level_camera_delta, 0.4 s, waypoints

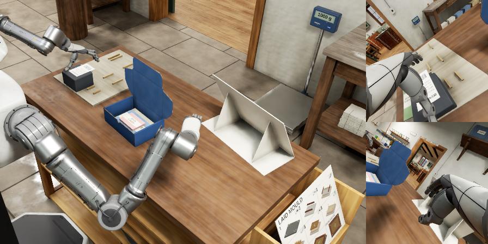R 72 998 1176, 11 83 54, 17 -55 82, 64, tips 12 11 134, 25 91 136, 6 91 136, -12 91 131. L -466 1067 1746, 5 100 -5, -75 0 -66, 104, tips 6 37 116, 25 -138 116, 7 -138 117, -12 -139 113. Base. Camera 1189, 3 63 78, 100 -5 0

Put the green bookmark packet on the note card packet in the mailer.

R500500500500500500501t500500500i500499500m500500500r500500500 L440506602500500500500t500501499i500500500m500500500r500499499 B500500500
